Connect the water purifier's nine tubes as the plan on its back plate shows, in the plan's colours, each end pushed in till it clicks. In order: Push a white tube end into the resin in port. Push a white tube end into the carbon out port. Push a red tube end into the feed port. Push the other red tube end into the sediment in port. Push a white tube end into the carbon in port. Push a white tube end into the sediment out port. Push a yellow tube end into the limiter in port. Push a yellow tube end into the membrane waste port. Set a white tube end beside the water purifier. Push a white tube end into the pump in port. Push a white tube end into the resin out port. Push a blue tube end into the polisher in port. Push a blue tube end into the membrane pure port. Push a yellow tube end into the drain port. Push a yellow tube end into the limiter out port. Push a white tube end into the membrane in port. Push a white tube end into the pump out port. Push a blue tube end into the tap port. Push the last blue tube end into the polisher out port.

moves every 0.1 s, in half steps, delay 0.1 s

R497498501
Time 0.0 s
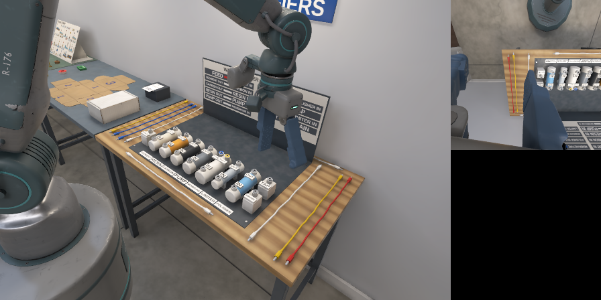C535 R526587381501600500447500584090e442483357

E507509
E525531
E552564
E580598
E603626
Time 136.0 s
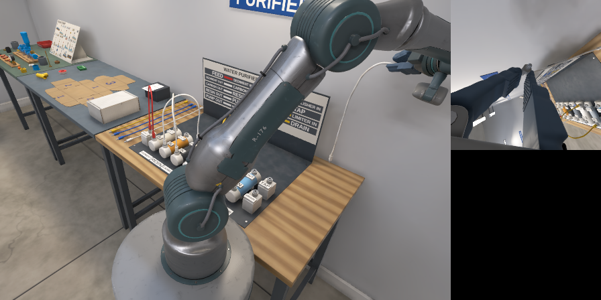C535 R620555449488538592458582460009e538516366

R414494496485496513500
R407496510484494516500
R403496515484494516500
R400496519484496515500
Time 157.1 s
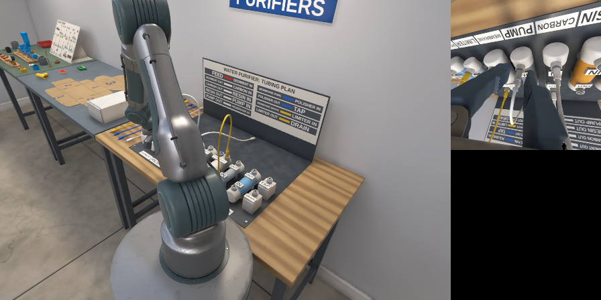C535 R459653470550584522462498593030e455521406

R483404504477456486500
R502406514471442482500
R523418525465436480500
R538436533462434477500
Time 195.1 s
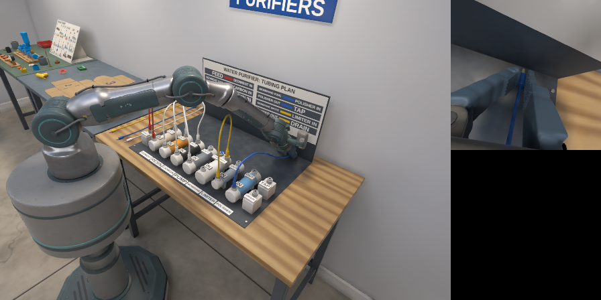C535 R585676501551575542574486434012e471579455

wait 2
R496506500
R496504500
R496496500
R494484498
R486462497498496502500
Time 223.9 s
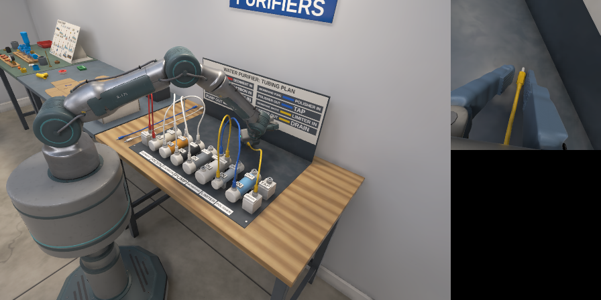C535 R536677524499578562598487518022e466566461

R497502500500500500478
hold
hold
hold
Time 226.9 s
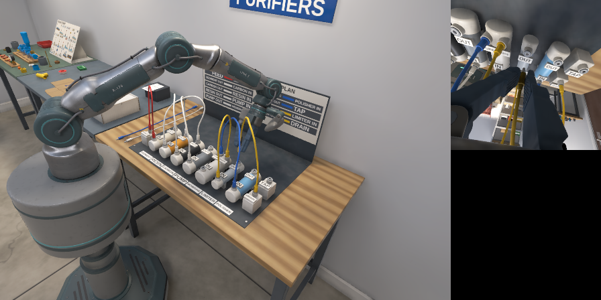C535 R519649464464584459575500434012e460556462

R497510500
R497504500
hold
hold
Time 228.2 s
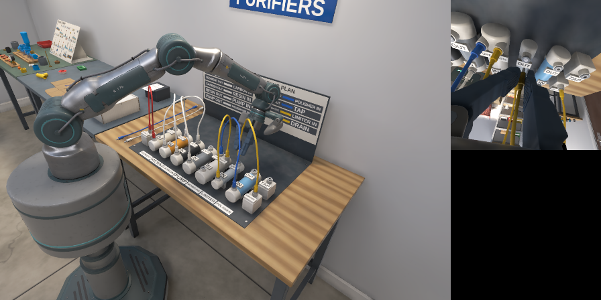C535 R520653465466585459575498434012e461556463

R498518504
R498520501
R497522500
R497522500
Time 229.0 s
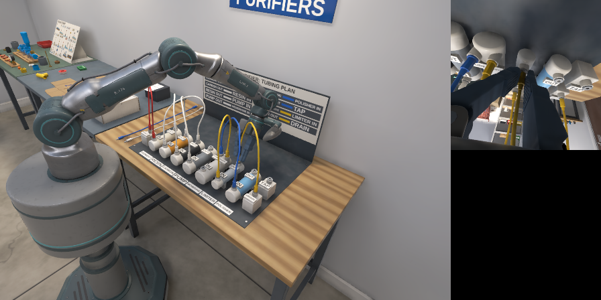C535 R520661465467585459575497434012e462561464

R497528503
hold
R496516501
R496504501
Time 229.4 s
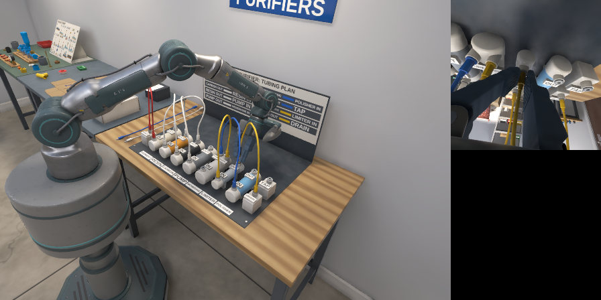C535 R520661465467585458575497434012e463562464

R496496501
R496490501
hold
hold
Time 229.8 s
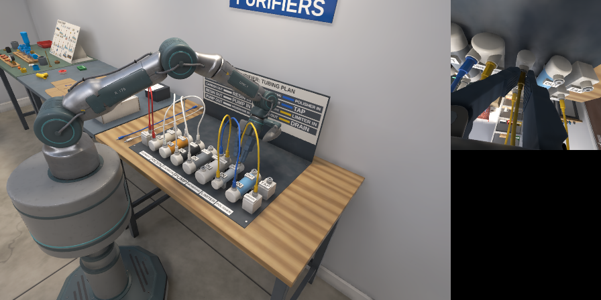C535 R520661465468585459575497434012e462559463

R497490503502500499518
hold
hold
hold
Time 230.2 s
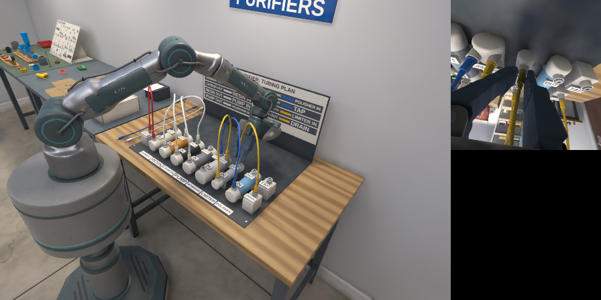C535 R520660465468586460575497434030e461558463

hold
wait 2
R498496501
R503492503
R511484506
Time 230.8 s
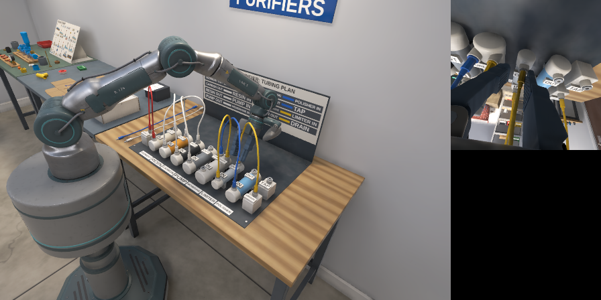C535 R520660466468586460575497434030e462559463

R518476511
R521470519
R515460535504492502500
R497446555512478508500
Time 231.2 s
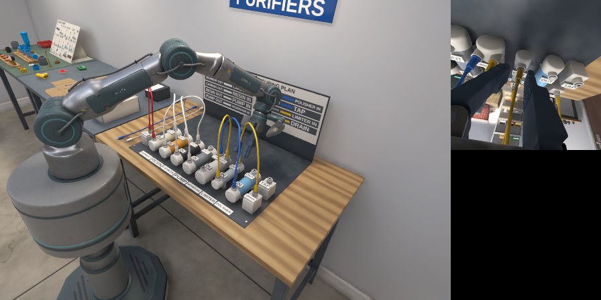C535 R524655469468586460576498435030e462561465

R473436577522462513500
R452438592532450518500
R438448601537444519500
R430464602538444520500
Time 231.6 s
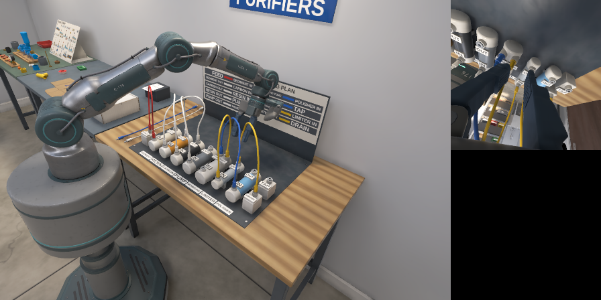C535 R519643485470589466590515460030e455552470

R426478600538446518500
R423488598540446518500
R421492596539446517500
R416496595539448516500
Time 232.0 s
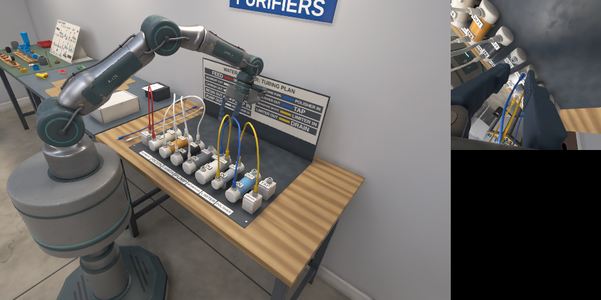C535 R504639506470593478595532505030e446543475

R413498592539448515500
R411498587538448516500
R408500581537448515500
R403502578536446514500
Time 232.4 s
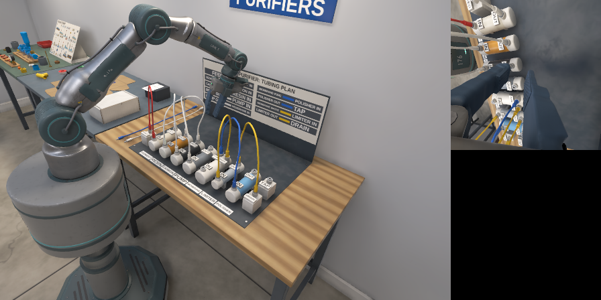C535 R484639527466594492578533552030e437537480

R400500572534444514500
R398502566531442515500
R398504558528442515500
R396504551526440518500
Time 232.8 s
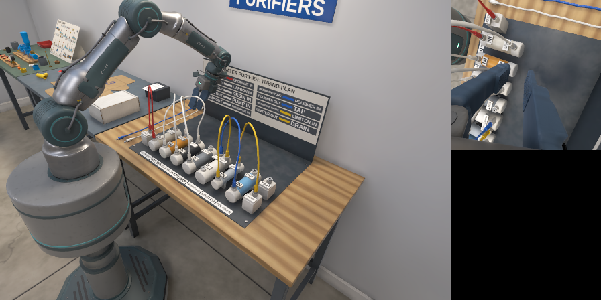C535 R466640540460592496551526582030e430535485

R392506540522438520500
R391512530520436523500
R388514519516436523500
R388518508514438527500
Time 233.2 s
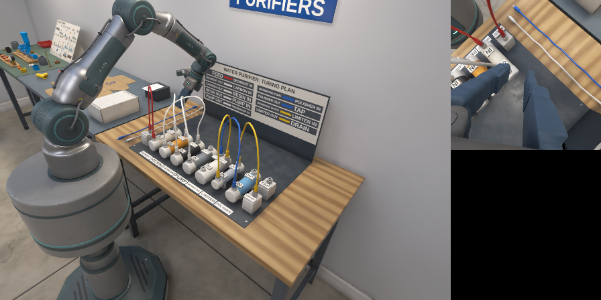C535 R444642548451586489506516599030e423536493

R387522497511440530500
R387526483510440533500
R384528470507442533500
R384530459504446536500
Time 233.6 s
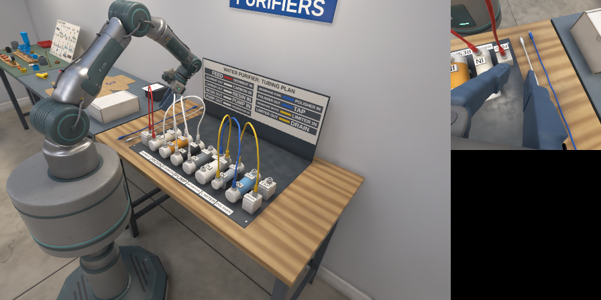C535 R420647547443577472461505592030e416540501

R388532450501448539500
R392536440501450539500
R403542439500458537500
R418544443500466531500
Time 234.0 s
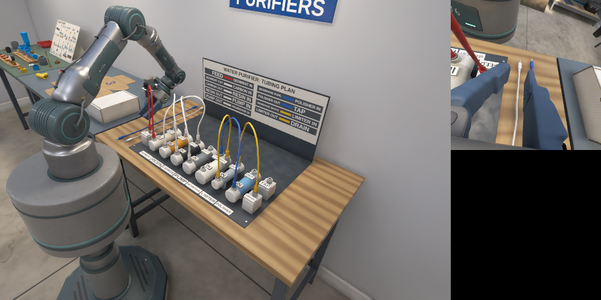C535 R397655537439562450431489572030e409547510

R442546454499478523500
R464546468498488514500
R482542480499494506500
R491532491
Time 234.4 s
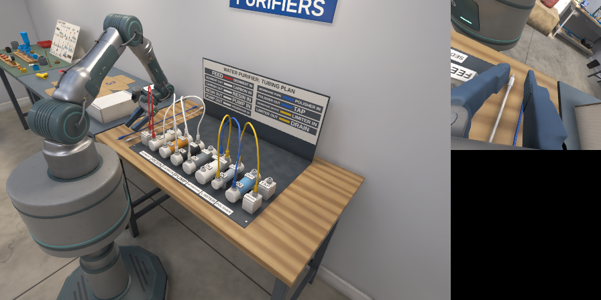C535 R386665529438552441424479561030e407554516

R496518496
R498508496
hold
R500498498
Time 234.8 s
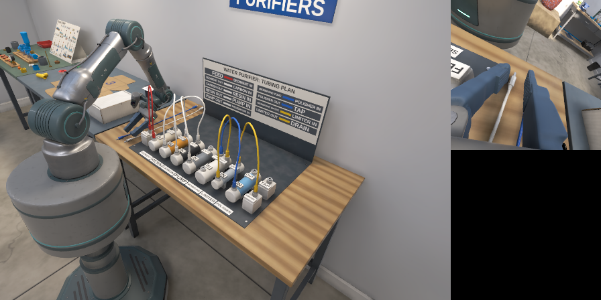C535 R385669528439552440423479561030e407556517

hold
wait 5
R502498494
hold
hold
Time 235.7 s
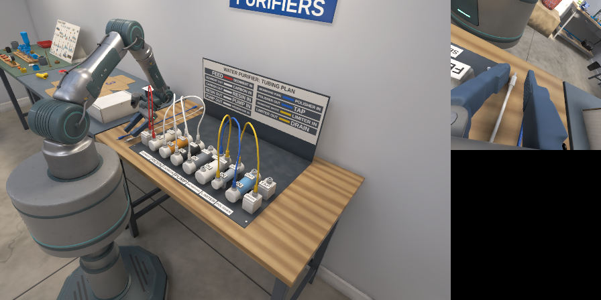C535 R386669528439552440423479561030e407556517

hold
R500500496
R500502494500498500495
R499510486
R499518482500496500494
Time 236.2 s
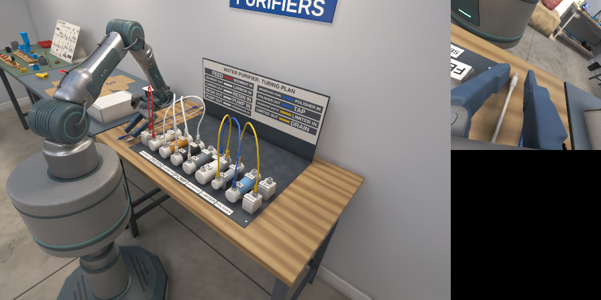C535 R386670527439552440423479560026e407557517

R501524482
R500526488500496500500
R500524494
R500520498
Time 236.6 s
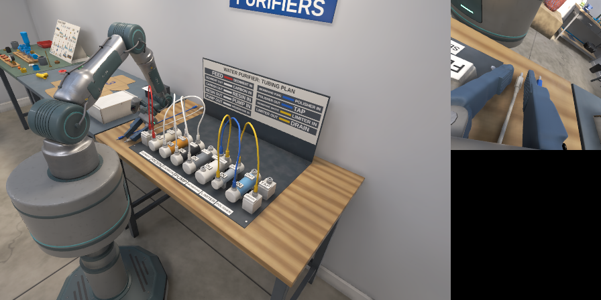C535 R386676525441551438421479558024e407561519

R500512498
R500506498
R498506498502500500477
hold
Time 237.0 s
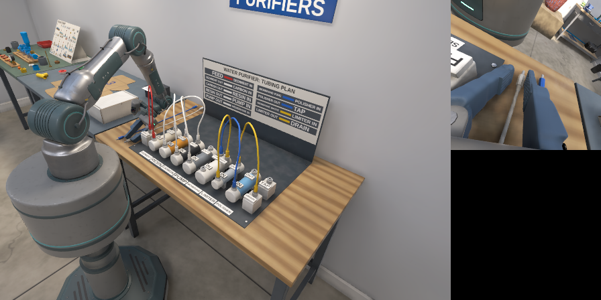C535 R386677525441551438421480558023e407562519

hold
hold
hold
hold
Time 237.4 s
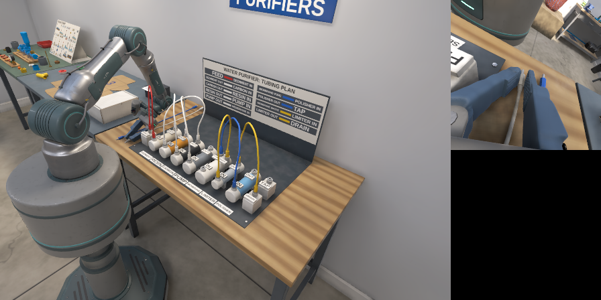C535 R386677524441552438421480558011e408562520

hold
hold
hold
R498496500
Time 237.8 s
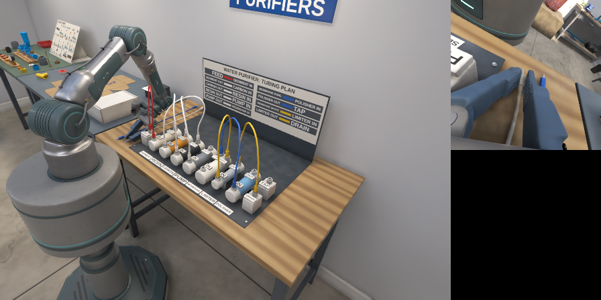C535 R386678524441552438421479558010e408562520

R498488500
R498474498502500500500
R500454500506496498500
R502434502512492494500
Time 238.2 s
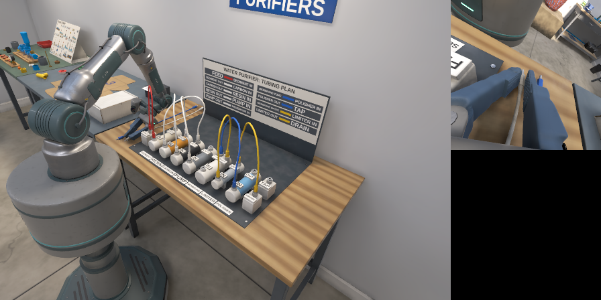C535 R386671525442554439420478556010e407557518

R505416510523482489500
R508406515534472485500
R514402522546466479500
R525404529550468477500
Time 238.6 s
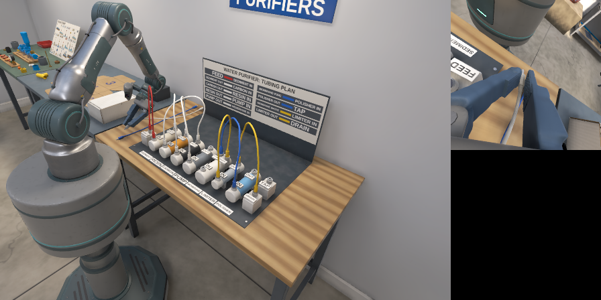C535 R388655529458572445410477538010e397535505

R540406536553474478500
R557410544552482478500
R576412546553492478500
R589412546551500479500
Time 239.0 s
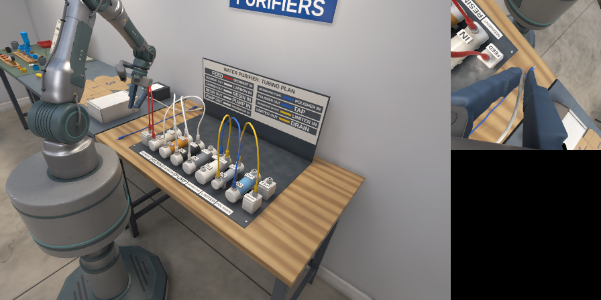C535 R399636537478593472403482517010e391517484

R600414540546506481500
R606416532543512482500
R614420518540516484500
R618426506539518486500
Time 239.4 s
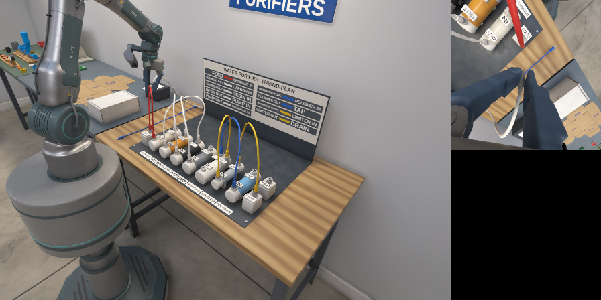C535 R424617545490599507403488520010e392508467

R616440491535520491500
R612450476531520494500
R610454466529518493500
R608452461529516492500
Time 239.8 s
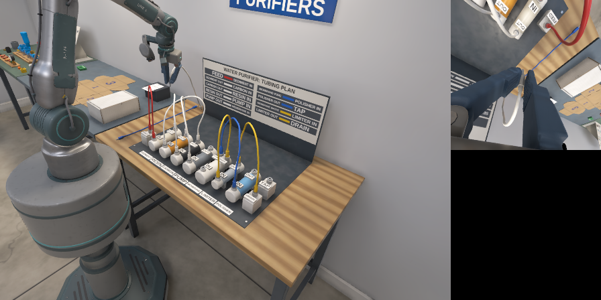C535 R445608541496596527405487529010e394505456

R607458450526512488500
R603468437523510486500
R595490420519508486500
R584514407517510488500
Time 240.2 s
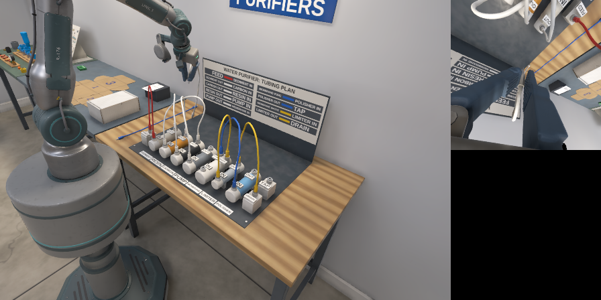C535 R466602529506590543406490534010e394503447

R571536397514512491500
R559550390511512494500
R547558386507514495500
R536564385505514496500
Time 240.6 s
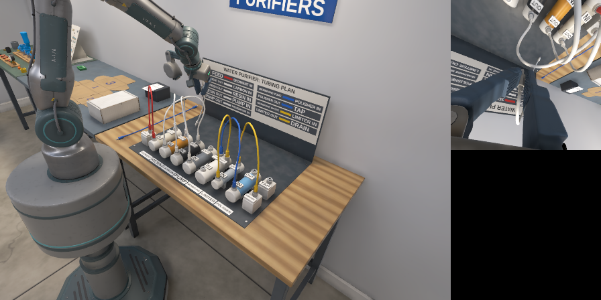C535 R481613503515585551410491542010e398504442

R525566385503516497500
R518570384501518497500
R507572383498518496500
R497574384498518496500
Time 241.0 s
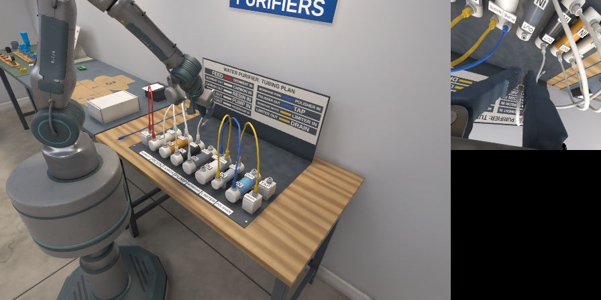C535 R485625482522584550414492551010e403505437

R488572391498518497500
R483572400497518499500
R480570420496516501500
R479564439496512501500
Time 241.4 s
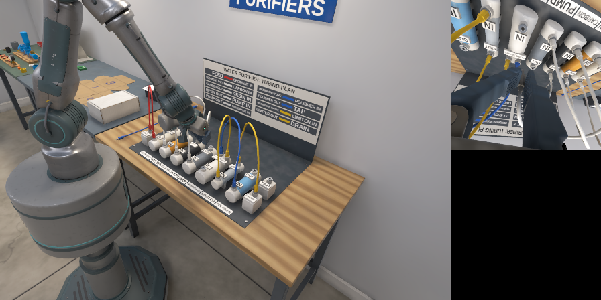C535 R483640461529583547421494561010e411507432

R484554462496508501500
R488544479
R494532492
R496520498
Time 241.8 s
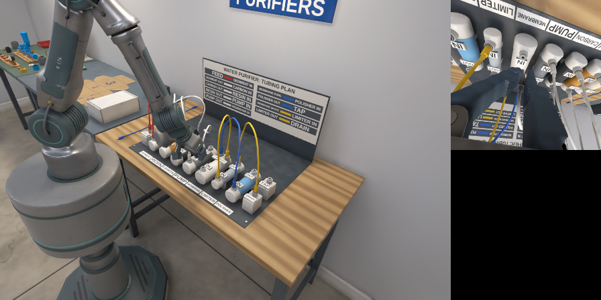C535 R481650455530585544423495564010e418510429

R496508501
hold
R496498501
hold
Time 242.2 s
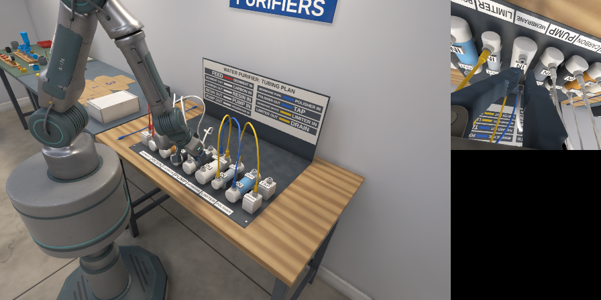C535 R481651455530585544423495564010e420511429

hold
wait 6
R495498504
hold
hold
